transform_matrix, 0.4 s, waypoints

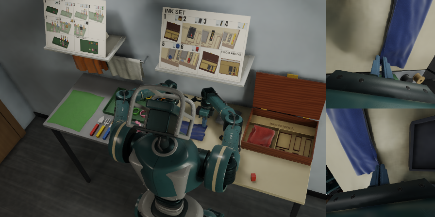R 497 22 24, -31 6 -95, 95 -1 -31, 2. L 494 219 26, -31 -6 -95, -95 2 31, 7. Base. Camera -568 -419 1512, 56 36 -75, 39 -91 -15
right matrix: 0.023 0.951 -0.309 0.497 0.998 -0.005 0.059 0.022 0.054 -0.310 -0.949 0.024; gripper: 0.002
left matrix: -0.001 -0.952 -0.307 0.494 -0.998 0.019 -0.057 0.219 0.060 0.306 -0.950 0.026; gripper: 0.007
base: 0.000 0.000 0.000

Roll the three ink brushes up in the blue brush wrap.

right matrix: 0.023 0.951 -0.309 0.500 0.998 -0.005 0.059 0.022 0.055 -0.310 -0.949 0.023; gripper: 0.014
left matrix: -0.001 -0.949 -0.314 0.497 -0.998 0.020 -0.057 0.219 0.060 0.314 -0.948 0.025; gripper: 0.016
